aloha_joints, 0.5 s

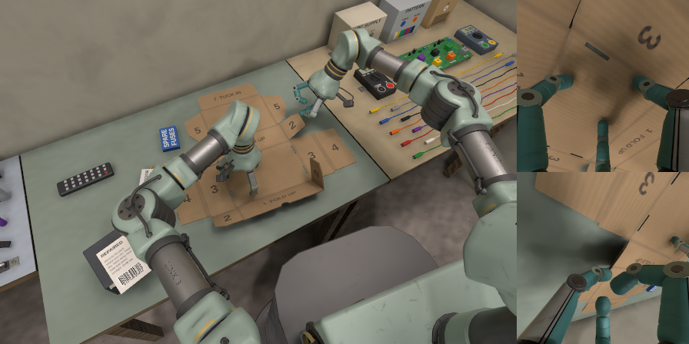R joints 86 24 -89 48 -94 92 82, 653 -146 55, 0 47 -88, -1 88 47, 13, tips 0 6 142, 17 9 108, -16 10 108. L joints 75 24 -76 92 -144 120 90, 520 93 17, 0 -1 -100, 42 91 -1, 89, tips 0 53 146, 47 -26 146, -44 -25 146. Torso joints 259. Base. Camera 94 215 763, 49 -19 -85, -35 -94 1
[1.317, 0.415, -1.333, 1.604, -2.510, 2.096, 1.571, 0.63, 0.000, 0.053, 0.146, 0.047, -0.026, 0.146, -0.044, -0.025, 0.146, 1.501, 0.423, -1.545, 0.839, -1.639, 1.602, 1.433, 0.09, 0.000, 0.006, 0.142, 0.017, 0.009, 0.108, -0.016, 0.010, 0.108, 0.259, 0.000, 0.000, 0.000]

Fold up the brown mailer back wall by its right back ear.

[1.303, 0.415, -1.343, 1.609, -2.525, 2.085, 1.578, 0.62, 0.000, 0.053, 0.147, 0.045, -0.025, 0.148, -0.045, -0.027, 0.147, 1.501, 0.426, -1.546, 0.833, -1.635, 1.611, 1.420, 0.08, 0.000, 0.002, 0.146, 0.017, 0.009, 0.108, -0.016, 0.010, 0.108, 0.258, 0.000, 0.000, -0.001]
